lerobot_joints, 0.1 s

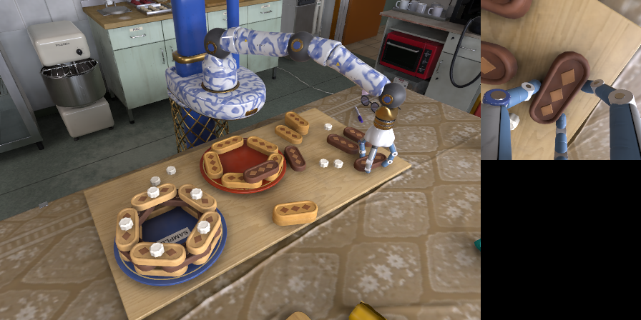R joints -26 77 -23 35 23 69 22, 681 213 29, 2 0 -100, 98 -17 2, 68, tips 0 -43 147, 36 21 146, -36 21 146. Torso joints 512. Base. Camera 1100 -638 706, -64 45 -62, 58 81 -1
{"j1.pos": -25.7, "j2.pos": 76.9, "j3.pos": -22.9, "j4.pos": 35.2, "j5.pos": 23.3, "j6.pos": 69.4, "j7.pos": 22.0, "grip.pos": 48, "thumb_x.pos": 0.0, "thumb_y.pos": -42.9, "thumb_z.pos": 146.5, "index_x.pos": 35.7, "index_y.pos": 21.1, "index_z.pos": 146.4, "middle_x.pos": -35.7, "middle_y.pos": 20.9, "middle_z.pos": 146.4, "t1.pos": 512.0, "forward.pos": 0.0, "left.pos": 0.0, "turn_left.pos": 0.0}

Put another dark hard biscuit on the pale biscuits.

{"j1.pos": -26.4, "j2.pos": 72.6, "j3.pos": -22.9, "j4.pos": 40.4, "j5.pos": 23.1, "j6.pos": 68.5, "j7.pos": 21.1, "grip.pos": 37, "thumb_x.pos": 0.0, "thumb_y.pos": -35.6, "thumb_z.pos": 145.1, "index_x.pos": 29.7, "index_y.pos": 17.2, "index_z.pos": 145.0, "middle_x.pos": -29.1, "middle_y.pos": 16.6, "middle_z.pos": 144.8, "t1.pos": 512.2, "forward.pos": 0.1, "left.pos": 0.0, "turn_left.pos": 0.0}
